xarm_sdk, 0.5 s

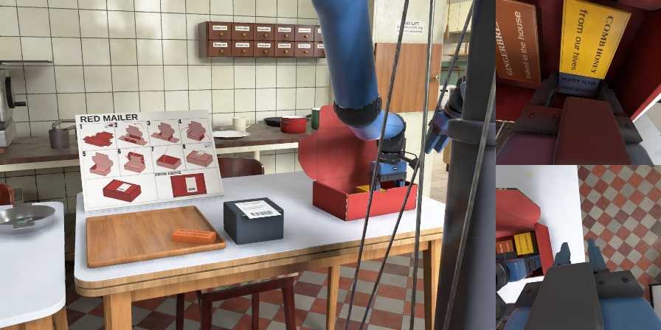R 476 -324 921, 52 9 -85, 16 -99 0, 36. L 418 -139 778, 0 0 -100, 17 -99 0, 76. Base. Camera -668 563 1165, 94 -25 -22, -26 -97 0
right.set_servo_cartesian([475.5, -324.4, 921.0, 179.9, -31.7, 9.5])
right.set_gripper_position(322)
left.set_servo_cartesian([418.0, -138.9, 778.4, -179.9, 0.1, 9.7])
left.set_gripper_position(685)
base.move(0.0, 0.0, 0.0)

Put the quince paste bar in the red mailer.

right.set_servo_cartesian([475.6, -324.5, 921.0, 179.9, -31.7, 9.5])
left.set_servo_cartesian([418.3, -139.1, 805.8, -179.9, 0.0, 9.7])
left.set_gripper_position(706)
